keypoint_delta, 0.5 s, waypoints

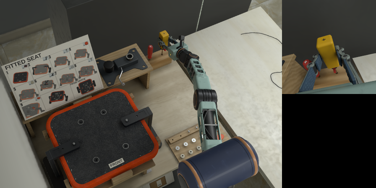R 180 1653 1417, -44 37 82, 88 -1 48, 41. Base. Camera 1865, 3 84 54, 100 -3 0

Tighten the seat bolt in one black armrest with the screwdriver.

R492408479514499508490499495 B500500500
